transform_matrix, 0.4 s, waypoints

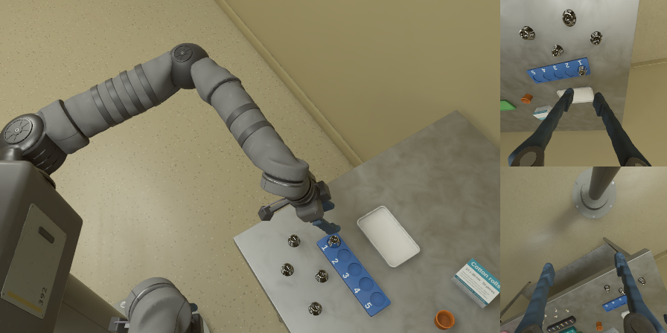R 400 -115 215, 0 0 -100, -21 98 0, 124. L 667 193 142, 38 8 -92, -21 98 0, 42. Camera 610 -281 1168, -11 51 -86, 99 7 -9
right matrix: -0.979 -0.206 0.000 0.400 -0.206 0.979 0.001 -0.115 0.000 0.001 -1.000 0.215; gripper: 0.124
left matrix: -0.900 -0.211 0.382 0.667 -0.194 0.977 0.085 0.193 -0.391 0.002 -0.920 0.142; gripper: 0.042

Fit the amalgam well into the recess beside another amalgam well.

right matrix: -0.978 -0.207 -0.001 0.399 -0.207 0.978 0.002 -0.115 0.001 0.002 -1.000 0.215
left matrix: -0.848 -0.215 0.485 0.688 -0.186 0.977 0.108 0.189 -0.497 0.001 -0.868 0.070
